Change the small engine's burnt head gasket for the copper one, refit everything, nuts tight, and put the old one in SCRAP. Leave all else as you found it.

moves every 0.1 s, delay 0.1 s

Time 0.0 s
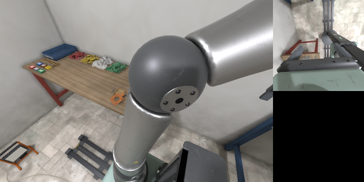C545 R594564293500600500454500411110e506520278 E437544

hold
B500500498
B500500491
B500500482
B500500474
B500500466
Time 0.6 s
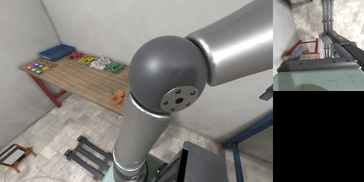C545 R594564293500600500454500411110e506520278 E437544

B500500458
B500500451
B500500444
B500500438
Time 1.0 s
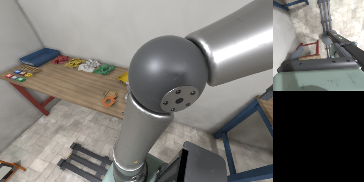C545 R594564293500600500454500411110e506520278 E437544

B500500433
B500500429
B500500426
B500500423
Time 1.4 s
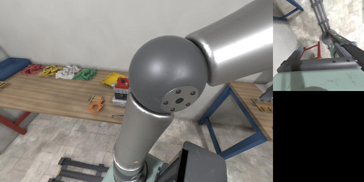C545 R594564293500600500454500411110e506520278 E437544

B500500421
B500500420
B500500421
B500500422
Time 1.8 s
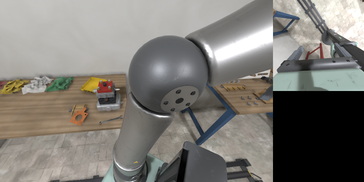C545 R594564293500600500454500411110e506520278 E437544

B500500424
B500500427
B500500431
B500500436
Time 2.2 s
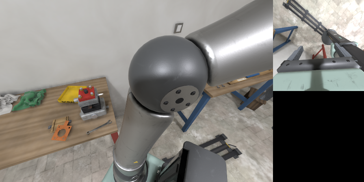C545 R594564293500600500454500411110e506520278 E437544

B500500441
B500500447
B500500455
B500500462
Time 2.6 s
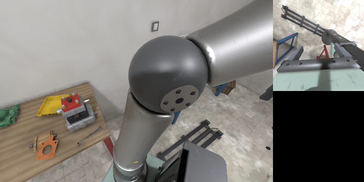C545 R594564293500600500454500411110e506520278 E437544

B500500469
B500500478
B500500487
hold
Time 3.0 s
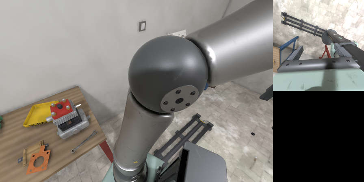C545 R594564293500600500454500411110e506520278 E437544

hold
hold
B500500499 E508501
E530502
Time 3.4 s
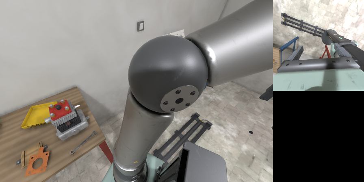C545 R594564293500600500454500411110e506520278 E437545

E562504
E594507
E618509
E630509
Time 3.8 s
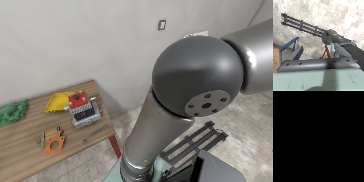C546 R606564270500600500436500423110e516520275 E450545

E627509
E609508
E579506
hold
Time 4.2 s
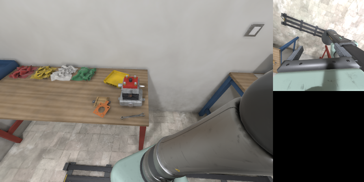C548 R612563207500600500405500468110e538519258 E481548

hold
hold
hold
hold
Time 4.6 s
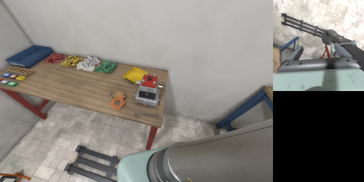C549 R607563190500600500401500483110e542519251 E490548

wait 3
R501500502
R503500506
R506501510501501501500
R509502515501502501500
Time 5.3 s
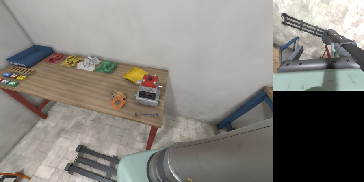C549 R608563192500600500401500483110e542519252 E490548

R511502520500502501500
R512501525500502502500
R514502529501502502500
R515503534501502502500
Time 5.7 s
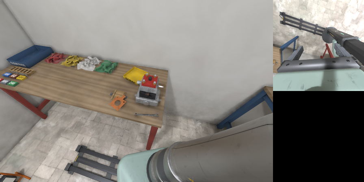C549 R614564203497600501401497487110e542518254 E490548

R514503539501503502500
R514503543500504503500
R513503548500504504500
R510503553500504504500
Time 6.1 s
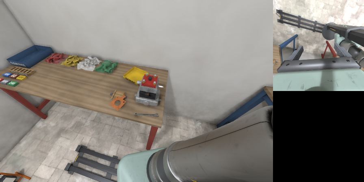C549 R620565222492600502401492492110e542518256 E490548

R508503556499504503500
R505502560498505503500
R502502565497506503500
R499501569496506501500
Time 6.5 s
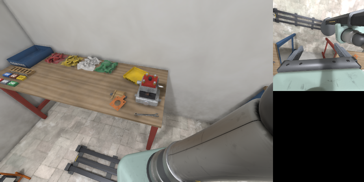C549 R622566245488599499401488499110e541518259 E490548

R495499572496507499500
R491497573497508497500
R487496573497509495500
R482496572498510494500
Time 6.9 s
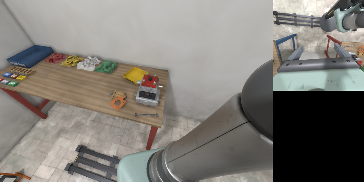C549 R619566282491599494401492513110e536517264 E490548

R477496572499510493500
R474497570500511493500
R470499567501512493500
R469501563502513494500
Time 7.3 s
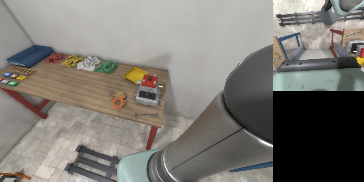C549 R607564313501600493404503529110e533517266 E490548

R468505560502514495500
R468509557503514496500
R467513553503515497500
R468516549502516497500
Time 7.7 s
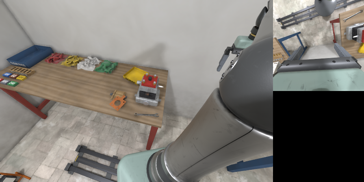C549 R594567336506600495412508547110e534517268 E490548

R469519547502517498500
R468521544503517499500
R467522541503516499500
R467522538502516500500
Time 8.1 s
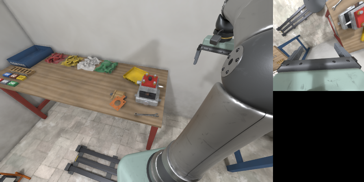C549 R578577359509600496429509570110e539519277 E490548

R466522534502516500500
R465522531503515501500
R464520528503514501500
R465519526502514501500
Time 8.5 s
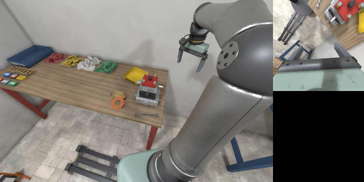C549 R564586371507600497445506583110e542521283 E490548

R465518523502513501500e506506518
R466517520502512502500e506506515
R469515516502512502500e504505514
R469513514502511502500e502505513
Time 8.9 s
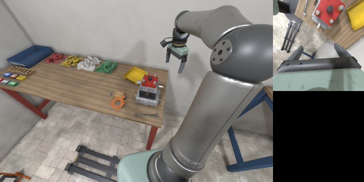C549 R549594381505600498463504593110e544523291 E490548

R471512512501509502500e501505512
R474511510501508502500e501505511
R477509508501507502500e501504509
R481507506501506502500e500503508
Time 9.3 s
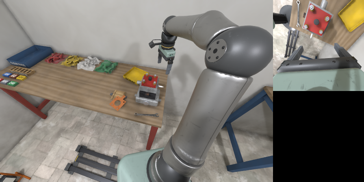C549 R535599386502600499477501597110e545526298 E490548

R484506505501505501500e500502506
R487505503500504501500e500502505
R491503502500503501500e500502504
R495501502
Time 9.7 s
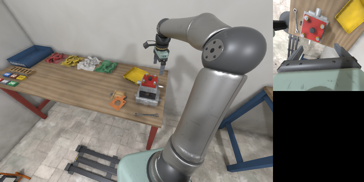C549 R529601388500600500483500599110e545527300 E490548

hold
R500500500
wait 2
R500500500500500500460
R500500500500500500460
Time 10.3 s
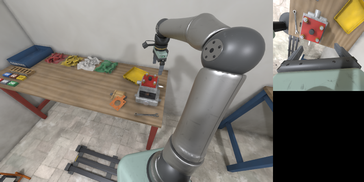C549 R529602388500600500484500599110e545527301 E490548

R500500500500500500460
R500500500500500500460
R500500500500500500460
R500500500500500500486
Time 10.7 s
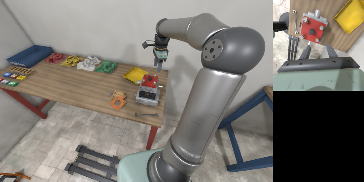C549 R529602388500600500484500599029e545527301 E490548

R500501500
R500505499500499500500
R499510498500497500500
R498516497500495500500
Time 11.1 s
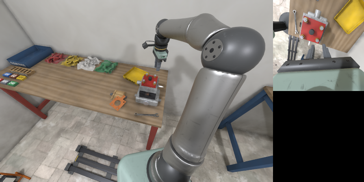C549 R529602388500600500483500599026e545527301 E490548

R497522496500493500500
R498521497500494500500
R499517499
R500514500
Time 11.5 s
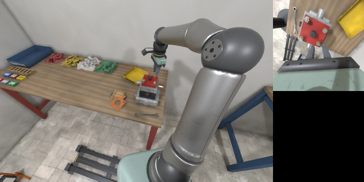C549 R528611387500600500475500597026e546528301 E490548

R500511500
R500506500
hold
hold
